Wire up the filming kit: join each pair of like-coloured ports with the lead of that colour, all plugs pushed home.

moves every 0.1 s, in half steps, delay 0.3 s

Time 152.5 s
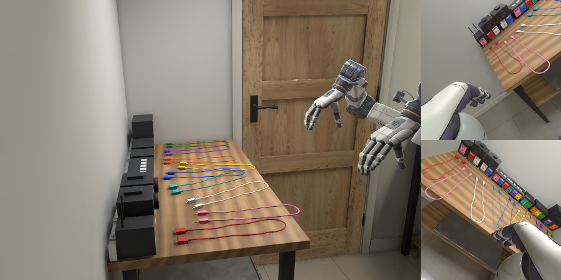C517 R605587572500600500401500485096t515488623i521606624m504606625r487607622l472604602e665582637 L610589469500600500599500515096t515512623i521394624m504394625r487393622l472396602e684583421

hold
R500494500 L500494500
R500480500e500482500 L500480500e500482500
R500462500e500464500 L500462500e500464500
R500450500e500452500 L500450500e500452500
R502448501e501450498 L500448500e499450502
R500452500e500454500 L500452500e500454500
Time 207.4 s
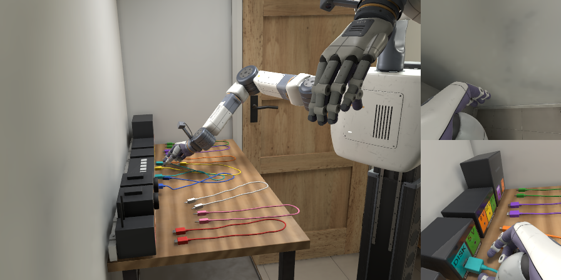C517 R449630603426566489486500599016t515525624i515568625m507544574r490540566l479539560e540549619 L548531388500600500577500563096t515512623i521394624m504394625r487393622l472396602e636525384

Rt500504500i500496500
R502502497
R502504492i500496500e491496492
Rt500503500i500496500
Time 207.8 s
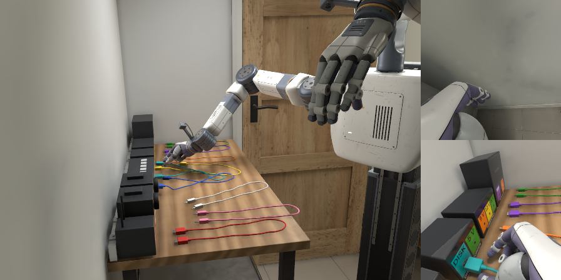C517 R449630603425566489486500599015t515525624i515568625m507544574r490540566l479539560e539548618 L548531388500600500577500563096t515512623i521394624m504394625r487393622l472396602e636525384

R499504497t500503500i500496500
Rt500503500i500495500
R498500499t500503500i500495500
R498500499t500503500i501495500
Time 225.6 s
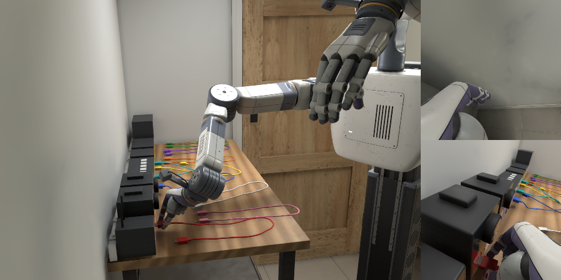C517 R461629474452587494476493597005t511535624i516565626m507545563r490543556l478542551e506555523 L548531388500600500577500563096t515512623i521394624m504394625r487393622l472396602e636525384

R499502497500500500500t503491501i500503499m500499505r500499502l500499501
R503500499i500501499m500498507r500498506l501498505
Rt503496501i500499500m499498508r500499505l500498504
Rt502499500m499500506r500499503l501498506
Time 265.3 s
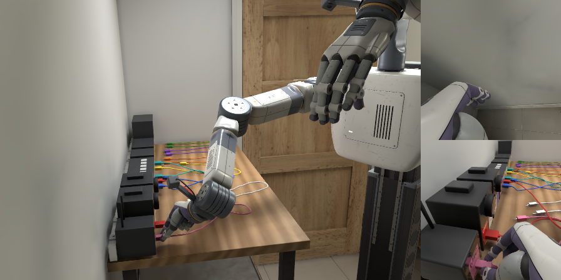C517 R464629458439579495493500600001t515535625i516557626m506545562r490543556l478542551e514562507 L548531388500600500577500563096t515512623i521394624m504394625r487393622l472396602e636525384

hold
Rt504516495i502485495
Rt500501500i500499500
R492504502t500498500i500502500
Rt501496500i500504500
Rt501494499i499507499m500500502r500499502l500499501
Rt501495499m500497504r500497503l501498505
Rt501497499i499503499m500498508r500498506l500499503
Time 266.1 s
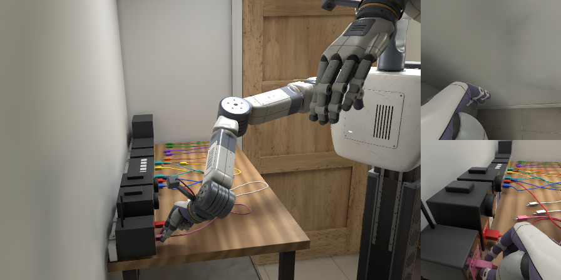C517 R464629458439579495493500600003t514533625i516558626m506545562r490543556l478542551e514562507 L548531388500600500577500563096t515512623i521394624m504394625r487393622l472396602e636525384

Rt501500500m500499504r500499504l501498506
Rt500502500i500499500m500500503
R501502498m500500502r500500502
Rr500500502l500500502
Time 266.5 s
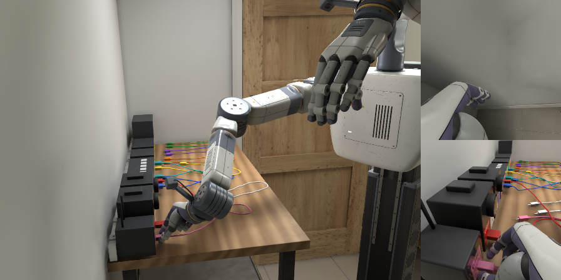C517 R463629458439579496493500600011t515528624i515565625m506543567r490540559l478540554e514562507 L548531388500600500577500563096t515512623i521394624m504394625r487393622l472396602e636525384

R503500499m500500502r500500502
R509502501501498505500m500500502r500500502
R520504502500494516500m500500502r500500502
R526506504497490524500m500500502r500500502
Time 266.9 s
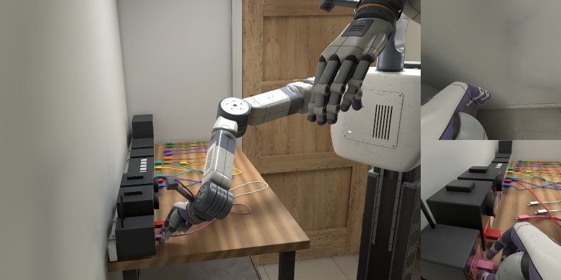C517 R463630458439579496493500600009t515530624i515564625m507543570r490540563l479539558e514562507 L547531388500600500577500563096t515512623i521394624m504394625r487393622l472396602e636525384

R527506505495488527500m500500502
R521506503497490521500m500501502
R512504500
hold
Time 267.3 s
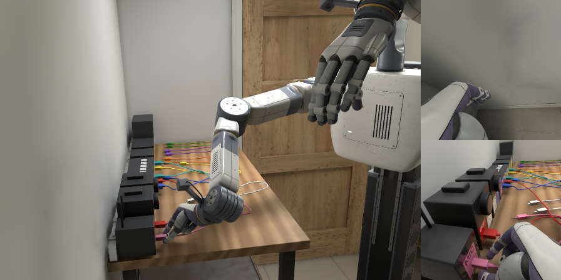C517 R466630458432573493489500599009t515530624i515564625m507543572r490540565l478539559e513562508 L548531388500600500577500563096t515512623i521394624m504394625r487393622l472396602e636525384

hold
hold
R499500502t500504500i500495500
R497498501502500501500
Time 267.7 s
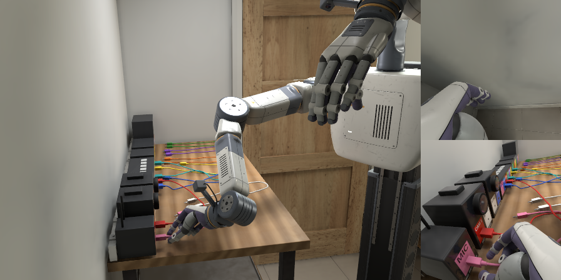C517 R469630459426566488485500599009t515530624i515564625m507544574r490540566l478539559e513562509 L548531388500600500577500563096t515512623i521394624m504394625r487393622l472396602e636525384

Rt500504500i501495500
Rt500504500i501495500
R497500501t500504500i501495500
Rt500504500i500495500
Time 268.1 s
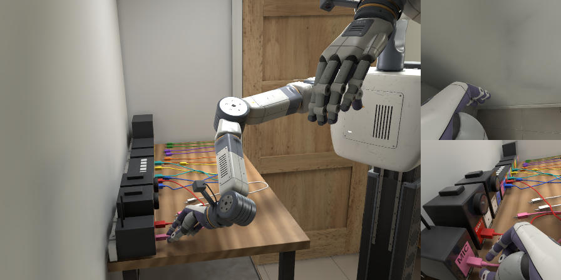C517 R469630459425566489485499599003t515533624i516559625m507544574r490540566l478539559e513562509 L548531388500600500577500563096t515512623i521394624m504394625r487393622l472396602e636525384

R494500499t500504500i500496500
R493500496t500502499i500496499
R488500497t501512496i502487495m500500498r500500498l501500499
R484500500t502520493i504479491m500500497r500500497l501500497
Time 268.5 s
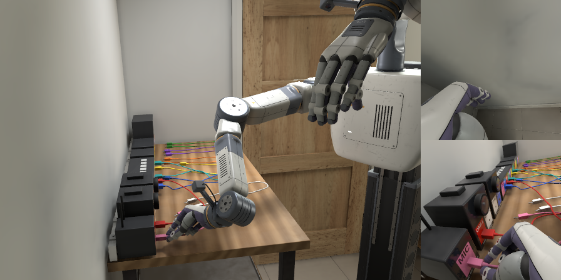C517 R468630459425566489485499599000t515536624i516555626m507544574r490540566l478539559e513562509 L548531388500600500577500563096t515512623i521394624m504394625r487393622l472396602e636525384

Rt503522492i504477490m500500497
Rm500500497r500500497
Rm500500497r500500497l500500498
Rm500500497l501500498
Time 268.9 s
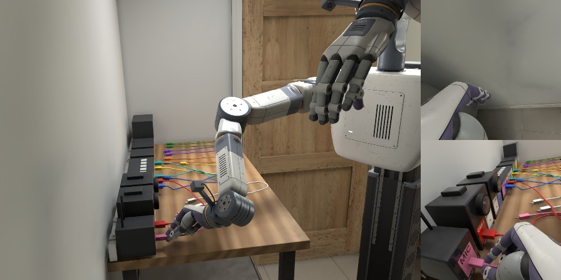C517 R468630459426566489485499599000t514538624i516554626m507544572r490540564l479539557e513562508 L548531388500600500577500563096t515512623i521394624m504394625r487393622l472396602e636525384

Rm500500497r500500497l501501498
R482502499i504477490m500500497l500501498
R479502499
R476504502m500500497r500501498l500500498
R471504501
R468504502
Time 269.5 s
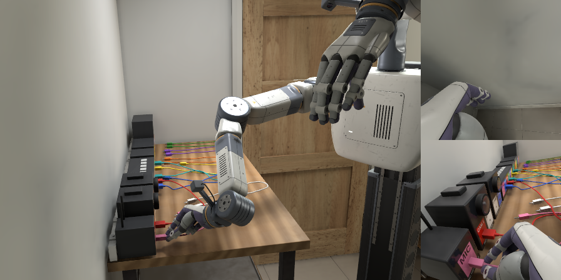C517 R468630459426566489485499599000t514538624i516554626m507544567r490540559l479540554e513562508 L548531388500600500577500563096t515512623i521394624m504394625r487393622l472396602e636525384

R467502501t504522491m500501498r499501498l500501499
R465502500
R464504502
R469504500r500502499l500501499
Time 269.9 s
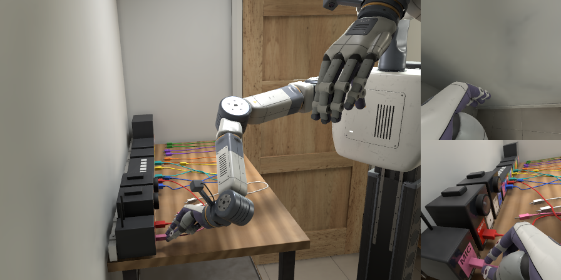C517 R468630459426566489485499599000t514538624i516554626m507544564r491541558l479540552e513562508 L549531388500600500577500564096t515512623i521394624m504394625r487393622l472396602e636525384

R482504499
R489504498
R489502498
hold
hold
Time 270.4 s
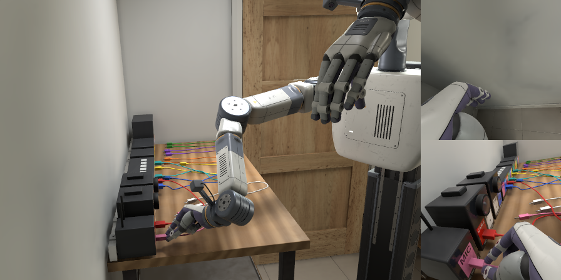C517 R468630459426566489485499599000t514538624i516554626m507545563r490543556l478542551e513562508 L548531388500600500577500563096t515512623i521394624m504394625r487393622l472396602e636525384

hold
R494502499
R497502501t503513495i503486494m500500502r500499502l500499501
R498502499t502497499i500504499m500499504r500499504l501498505
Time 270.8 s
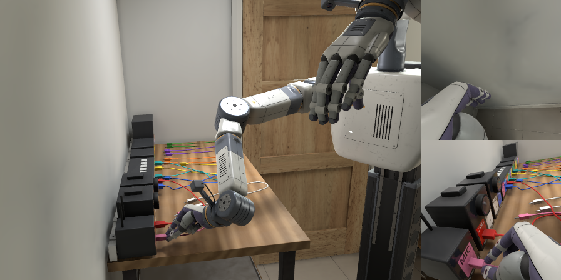C517 R468630459426566489485499599000t514538624i516554626m507545563r490543556l478542551e513562508 L548531388500600500577500563096t515512623i521394624m504394625r487393622l472396602e636525384

R500502500t501486500i499516499m500499509r500497508l501498508
R503500499t500484500i498518499m499500506r500499505
R508498502i498516500m500500503l500499504
R517488503t500495500i499506500m500500502r500500502l500500502
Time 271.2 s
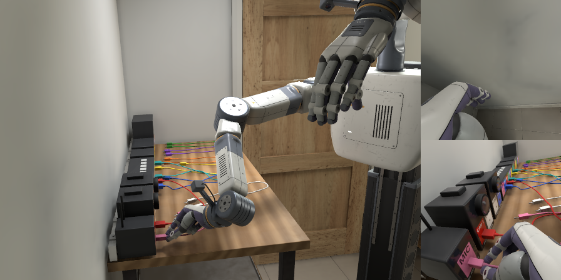C517 R468630459425566489485499599000t515536624i517556625m507544566r490542559l478540553e513562509 L547531388500600500577500563096t515512623i521394624m504394625r487393622l472396602e636525384

R525478506i500500501m500500502
R529462513499498497500r500500502
R533454527500494496500m500500502r500500502
R528460559502488492500m500500502
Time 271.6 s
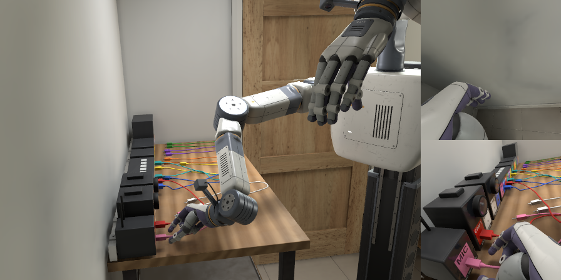C517 R470629459425566489485499599021t515522624i515573625m507544571r490541564l478539559e512561509 L547531388500600500577500563096t515512623i521394624m504394625r487393622l472396602e636525384

R520472591503482490500r500499501
R509486613506476487500
R507496616505472484500
R505508615506472483500
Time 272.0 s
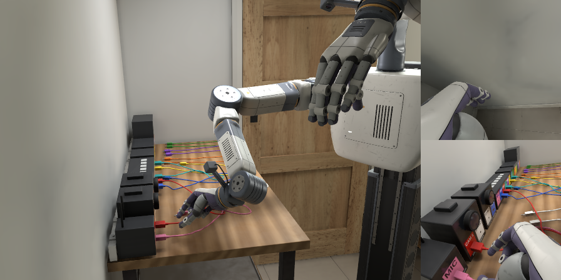C517 R476621467429569485479499598020t515522624i515571626m506544574r490541566l478540560e508554517 L548531387500600500577500563096t515512623i521394624m504394625r487393622l472396602e636525384

R507518605505474484500
R506528587504480489500
R504536570505486491500
R502534548503492495500
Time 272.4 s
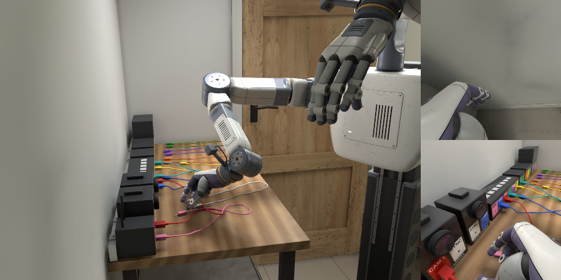C517 R478621492442577474458500591020t515522624i515571626m506544574r490540566l479540560e503547550 L548531388500600500577500563096t515512623i521394624m504394625r487393622l472396602e636525384

R500528528
R500516512
hold
hold
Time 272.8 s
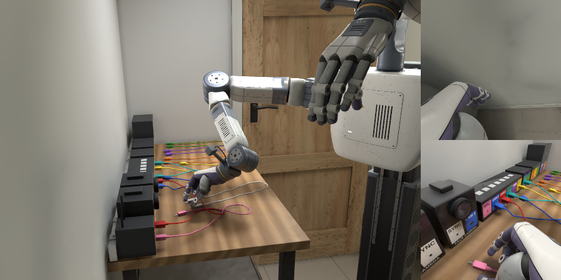C517 R479627503447580471452500588020t515522624i515571626m506544574r490540566l479540560e503548560 L548531388500600500577500563096t515512623i521394624m504394625r487393622l472396602e636525384

hold
R485516498t500504500i500493499
R473532495501502498500
R475536494t500504500
R487530494t500503500i500496500
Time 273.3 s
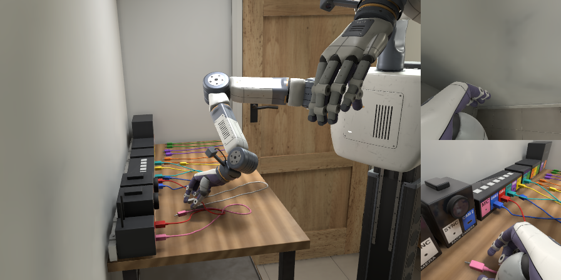C517 R479629504447580471452500588020t515522624i515571626m506544574r490540566l479540560e503549562 L548531388500600500577500563096t515512623i521394624m504394625r487393622l472396602e636525384

R497518498t500503500i500497500
R500508500t500503500i500497500
Rt499503500i500496500
Rt499504500
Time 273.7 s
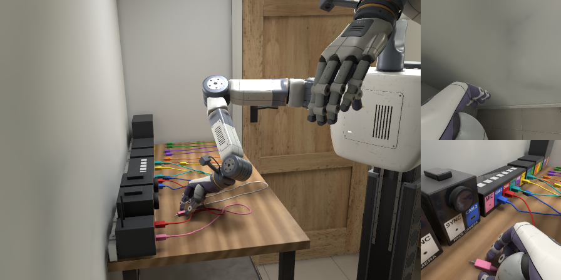C517 R475635503447580472453500588012t515527624i515564625m506544574r490540566l479540560e503552559 L547531388500600500577500563096t515512623i521394624m504394625r487393622l472396602e636525384

Rt499504500i501496500
Rt499504500i501495500
Rt498505500
Rt498505500i500495500
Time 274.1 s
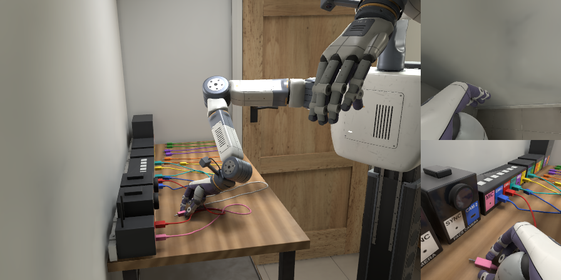C517 R475636503447580472453500588008t516529624i515561625m506544574r490540566l479540560e503552559 L548531388500600500577500563096t515512623i521394624m504394625r487393622l472396602e636525384

Rt499504499i500496499
Rt499511496i501489496m500500498r500501498l500500498
Rt500518493i503483492m500500497r500500497
R499498502t500519493i503483492m500500497r500500497l501500497e500492496
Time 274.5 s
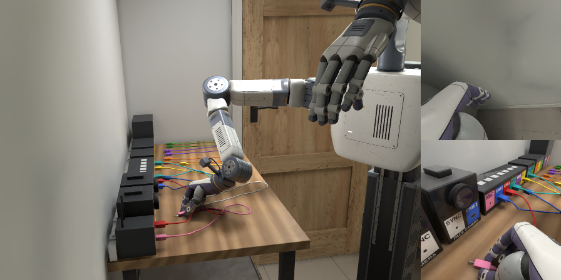C517 R475636503447580472453500588004t517532625i516558626m506544574r490540566l479540560e503552559 L548531388500600500577500563096t515512623i521394624m504394625r487393622l472396602e636525384

R501484503t500520493i503482493m500500497r500500497
R500464504500504500500t500517494i503485494m500500497r500500497l501501498
R498446511500510500500t501511497i502490497m500500497r500500497l501500498
R493442526500516500500t500508498i501492497m500500497r500500497l500500498
